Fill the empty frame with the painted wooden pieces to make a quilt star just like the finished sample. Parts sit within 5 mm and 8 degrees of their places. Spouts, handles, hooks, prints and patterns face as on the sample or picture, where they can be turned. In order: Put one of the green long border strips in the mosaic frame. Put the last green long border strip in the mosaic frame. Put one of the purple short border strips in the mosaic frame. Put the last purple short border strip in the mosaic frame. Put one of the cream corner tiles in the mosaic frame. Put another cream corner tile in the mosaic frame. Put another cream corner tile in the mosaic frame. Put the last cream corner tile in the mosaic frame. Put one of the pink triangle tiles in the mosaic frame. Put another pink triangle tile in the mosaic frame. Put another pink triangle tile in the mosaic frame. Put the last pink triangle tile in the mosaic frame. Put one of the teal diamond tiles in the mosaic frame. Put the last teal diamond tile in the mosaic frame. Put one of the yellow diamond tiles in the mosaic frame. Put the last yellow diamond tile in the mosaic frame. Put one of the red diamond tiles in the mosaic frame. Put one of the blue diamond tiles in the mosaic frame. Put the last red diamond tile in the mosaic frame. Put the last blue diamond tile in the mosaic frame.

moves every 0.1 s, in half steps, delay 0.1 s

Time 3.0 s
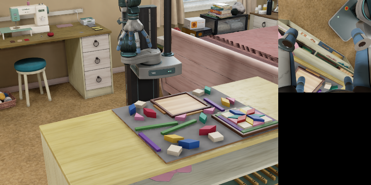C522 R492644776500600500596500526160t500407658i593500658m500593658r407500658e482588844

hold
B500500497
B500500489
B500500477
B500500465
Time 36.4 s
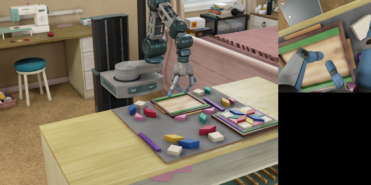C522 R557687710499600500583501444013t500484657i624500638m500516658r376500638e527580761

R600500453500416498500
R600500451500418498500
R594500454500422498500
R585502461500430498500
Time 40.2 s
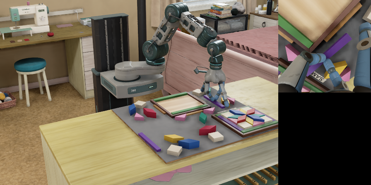C522 R593690694500600500592500540000t500491657i607500651m500509658r393500651e548590738

R469468519500498500500e473482534
R445486535498496498500i497500501r501500500
R424494549496496498500i498500501r500500499
R418500551496496498500
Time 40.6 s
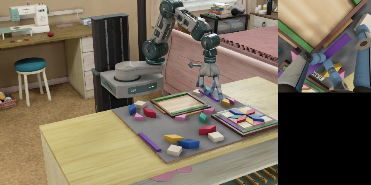C522 R584684700501600499591499542000t500491657i602500654m500509658r396500653e542586745

R425504544t500505498i499500500r503500501
R450514530498498500500
R473520516
R490520505r501500501
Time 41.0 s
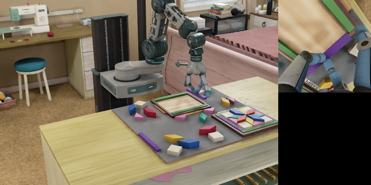C522 R571686708503600496590499544000t500490657i601500654m500509658r398500653e532581756

R496516500
hold
hold
hold
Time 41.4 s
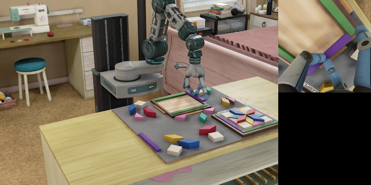C522 R570689708502600496590500544000t500490658i601500654m500509658r398500654e532581755

R502502500
hold
R500508500
R498512500
R498512500
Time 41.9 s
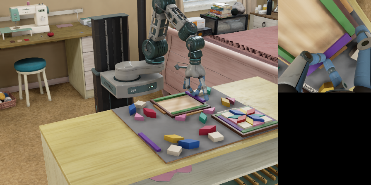C522 R570690708502600496590500544000t500490658i601500654m500509658r399500654e533581755

R500508502
R500504502
R498504502502500502500
R498508500504500502500
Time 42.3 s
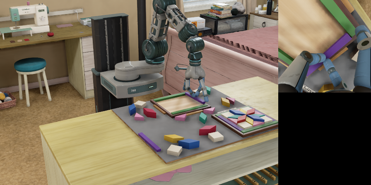C522 R570692708502600497590500544000t500490658i601500654m500509658r399500654e533582754

R500512498504500502500
R502512500504500502500
R502508500
R502504500502500502500
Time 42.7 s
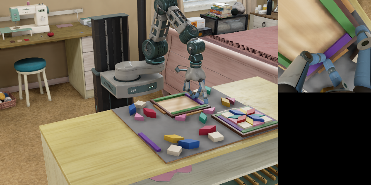C522 R570694708500600500590500544000t500490658i601500654m500509658r399500654e535582752

R502502500i501500500m500492496r499500499
Rt500502498i507500497m500496497r494500496
Rt500498499i513500492m500502499r485500491
Rt500494500i514500490m500506500r485500490
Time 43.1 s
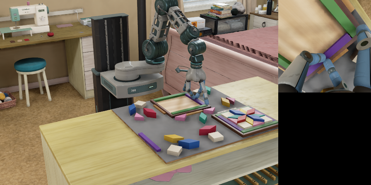C522 R571694708500600500590500544000t500490657i605500652m500509657r395500652e536583751

Rt500494501i514500490m500507501r484500488
Ri511500492
Ri507500494r494500494
Ri504500496m500501500
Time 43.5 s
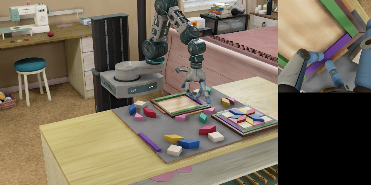C522 R571694708500600500590500544012t500484658i621500641m500515658r378500640e536583751

hold
hold
R500490500
R500480498
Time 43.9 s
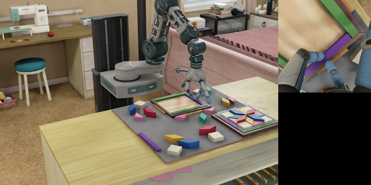C522 R571694708500600500590500544012t500484658i624500638m500516658r376500638e536583751

R498470494r500500501
R491466487
R477474464
R463488439
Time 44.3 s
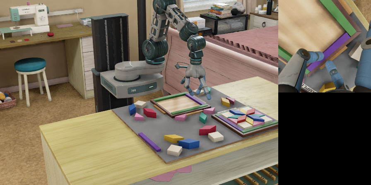C522 R569688706500600500590500544012t500484658i624500638m500516658r376500638e533582753

R451498416
R442500405500498500500
R437500401r500500499e493512438
R437500399
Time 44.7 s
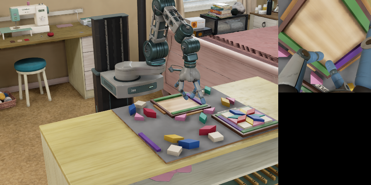C522 R559687689500600500589500545012t500484658i624500638m500516658r376500639e531582743

R437500399
R437500397
R437500399
R439500401498498500500
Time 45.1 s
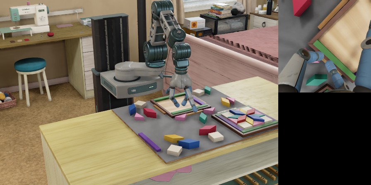C522 R546687667500600501589500545012t500484658i624500638m500516658r376500638e529585728

R439500399
R437500399
R437500399
R439500399
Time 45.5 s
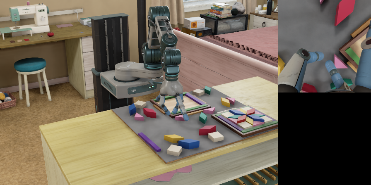C522 R533687646500600500589500546012t500484658i624500638m500516658r376500638e524589711

R439500399500498500500e469538420
R437500399e467542420
R437502399
R439502401
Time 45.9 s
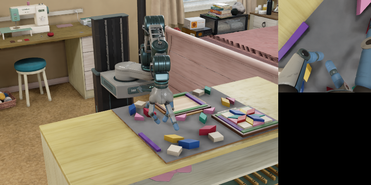C522 R520687624500600501589500547012t500484658i624500638m500516658r376500638e517597694

R444502408
R451502420
R465508443
R481516467
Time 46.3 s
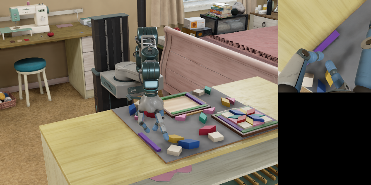C522 R509688606500600501589500546012t500484658i624500638m500516658r376500638e509606677

R495516486
R500512496
R500506500
hold
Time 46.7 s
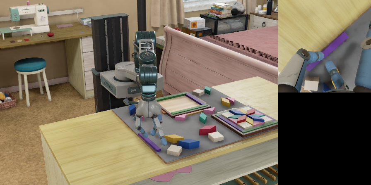C522 R507691603500600501589500546012t500484658i624500638m500516658r376500638e507610673

hold
R500504500
R498508500
R498518500
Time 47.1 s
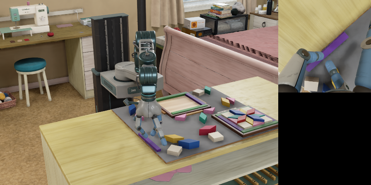C522 R507691603500600500589500546012t500484658i624500638m500516658r376500638e507610673

R500524500
R500522500
R500512500
R500504500
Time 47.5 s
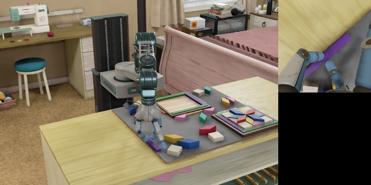C522 R507696603500600500589500546012t500484658i624500638m500516658r376500638e507611673

hold
Rt500505500m500494500
hold
Rt500506500m500494500
Rt500506500m500494500
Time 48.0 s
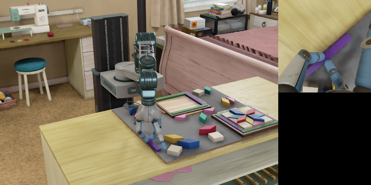C522 R507696603500600500589500546005t500488658i624500638m500512658r376500638e507612673

Rt500502499m500498499
Rt500504498i499500501m500493497r501500501
R500502500t500507496i496500504m500489494r504500503
Rt500509495i493500506m500486492r507500506
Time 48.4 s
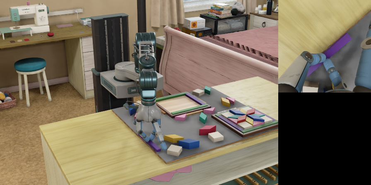C522 R507696603500600500589500546000t500491658i624500638m500509658r376500638e507612673

Ri493500506r507500506
Ri493500505r507500505
R500496500t500508496i493500505m500488493r507500505
R500490500i493500505m500489494r507500505
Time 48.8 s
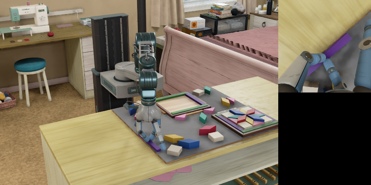C522 R507696603500600500589500546000t500491658i616500645m500509658r384500645e507612673

R500472500t500507496i493500505r507500505
R500450502i493500505m500490494r507500505
R503446510i494500504r507500504
R506460524t500506497i497500502m500490495r503500502e510478529
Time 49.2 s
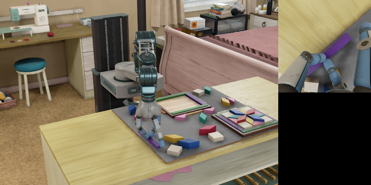C522 R507690603500600500589500546000t500491658i608500651m500509658r392500651e507609674

R512478547i500500499
R520488575500500498500i501500499m500490495r501500500
R526496596i500500499r500500499
R527498610498502500500i496500502
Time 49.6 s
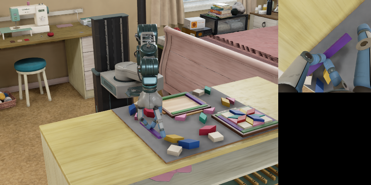C522 R510685613500600500589500546000t500491658i605500652m500509658r396500653e510602683

R530500614r503500501
R530498614r503500502
R530500614500502500500
R530500614
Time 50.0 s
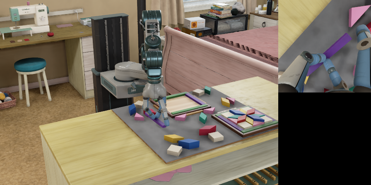C522 R516684636501600498589500546000t500491658i602500653m500509658r398500653e515591703

R530500616
R530500616502500500500
R530500614
R530498614500502500500
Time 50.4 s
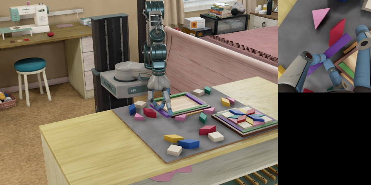C522 R522684660501600497589500545000t500491658i602500654m500509658r399500654e520583725

R529500606
R526502592
R518508567502500500500
R509518539
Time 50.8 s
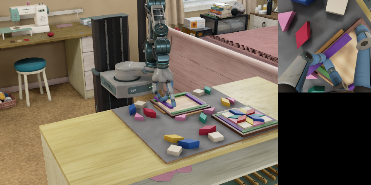C522 R528685682501600496590501544000t500491658i602500654m500509658r399500654e522580745

R504522518
R502518504
R500510500
R500504500
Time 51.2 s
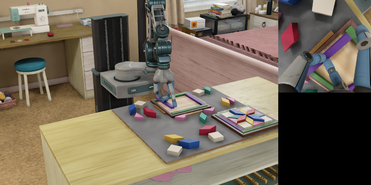C522 R529688688501600497590500544000t500491658i602500654m500509658r399500654e522579747

hold
hold
hold
R500504498
R500508498
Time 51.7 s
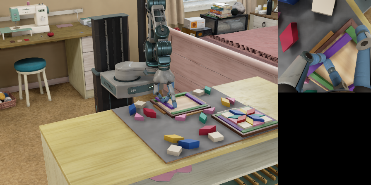C522 R529689688501600497590500544000t500491658i602500654m500509658r399500654e522579747

R500512500
R500512502
R500508502
R498504502
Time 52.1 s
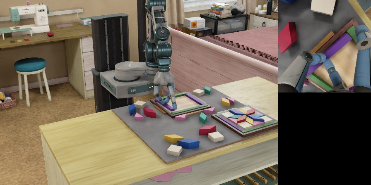C522 R529691688501600497590500544000t500491658i602500654m500509658r399500654e522580745

R498504502
R498508500502500500500
R500514498504500502500
R500512498504500502500
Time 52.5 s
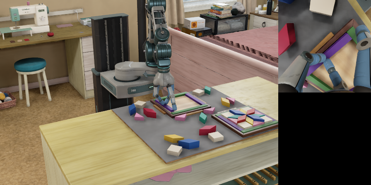C522 R529693688501600498590500544000t500491658i602500654m500509658r399500654e522580744

R500508498504500502500
R498504498
Ri501500500m500491495r499500499
R498500498t500503498i506500497m500495496r493500496
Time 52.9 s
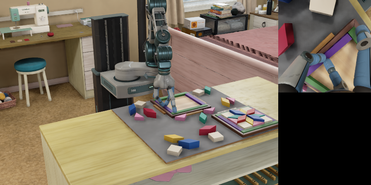C522 R529694688500600500590500544000t500491658i602500654m500509658r399500654e523580740

Rt500497499i514500491m500501498r485500491
Rt500494500i518500487m500506499r486500491
Rt500493500i516500487m500507500r486500490
hold
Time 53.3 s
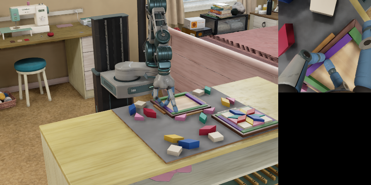C522 R529694688500600500590500544006t500487657i617500644m500512657r385500646e522580740

Rr494500494
Rm500501500r495500496
Ri501500500
Ri500500501
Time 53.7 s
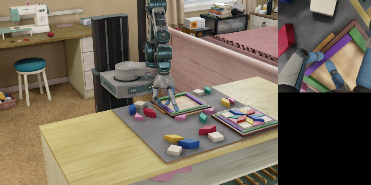C522 R529694688500600500590500544013t500484657i624500638m500516657r377500639e523580740

Ri501500500
hold
R500494500
R500486500
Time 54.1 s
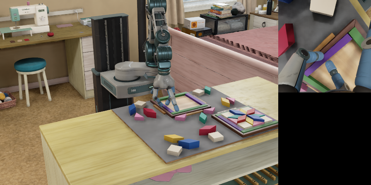C522 R529694688500600500590500544013t500484657i624500638m500516657r376500638e522580740

R496474502500504500500
R492464503500508500500
R477468508500522500500t500489500m500511500
R455484514500542500500
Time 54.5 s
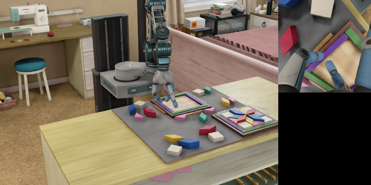C522 R527688688500600500592500540014t500483657i625500638m500516657r376500638e522580744

R434496522500562500500
R422500527502574500500
R416500527502578500500
R416500527500580502500
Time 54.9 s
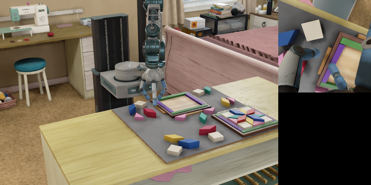C522 R513687693501600500600499495035t500473657i625500638m500527657r376500638e520579750

R426502524500570502500e493502511
R443504519500554500500
R461508515502534500500
R480508504502516502500
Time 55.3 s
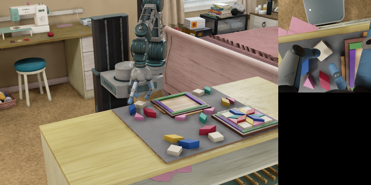C522 R499688698501600499587499450035t500473657i625500638m500527657r376500638e519579751

R494508499500504502500
R500502502
hold
hold
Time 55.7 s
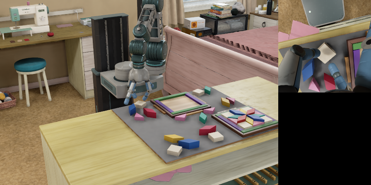C522 R498689698500600500585500447035t500473657i625500638m500527657r376500638e518579750

hold
R502504500
R502510500
R500518500
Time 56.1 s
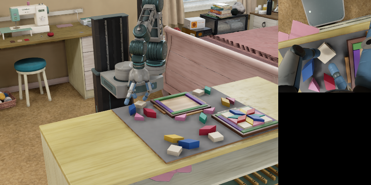C522 R498689698500600500585500447035t500473657i625500638m500527657r376500638e518579750

R500522500
R500520500
R500514500500498500500
hold
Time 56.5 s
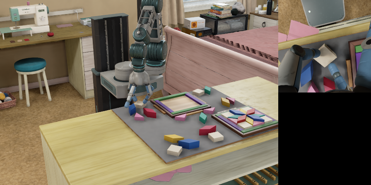C522 R498694698500600500585500447035t500473657i625500638m500527657r376500638e517579747

R500502500500500500500
R500500500
Rt500504500m500496500
hold
Rt500504500m500496500
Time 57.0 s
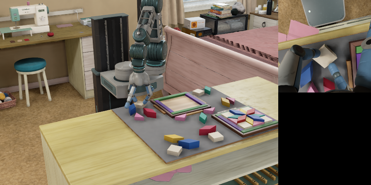C522 R498694698500600500585500448034t500474657i625500638m500526657r376500638e517580747

Rt500504500m500496500
Rt500502500m500499500
Rt500502499i499500501m500496498
Rt500505497i496500503m500491496r503500503
Rt500507496i493500506m500487494r507500506
Ri493500506r507500506
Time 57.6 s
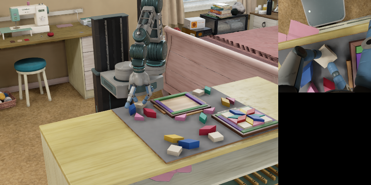C522 R498694698500600500585500448028t500477657i622500640m500523657r377500640e517580747

Ri493500505r507500506
Ri493500505r507500505
Ri493500505r507500505
Ri493500505r507500505
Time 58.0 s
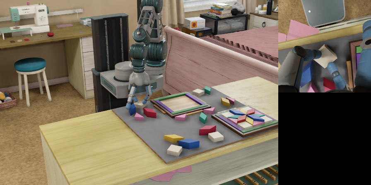C522 R498694698500600500585500448028t500477657i614500646m500523657r386500647e517580747

Rt500507497i493500505m500489495r507500505
R500492500t500505498i493500504m500491496r506500504
R500482500i493500504m500492497r502500501
R500464500t500504499i496500502m500493497r498500499
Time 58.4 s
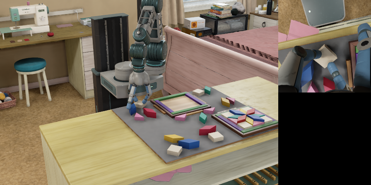C522 R498693698500600500585500448028t500477657i605500652m500523657r393500652e517579747

R502450502t500503499m500494497r498500498
R512452503500506500500i501500499r498500499
R529466506500516500500i503500498m500495498r498500498
R555482511502528500500t500503499i505500497r499500499
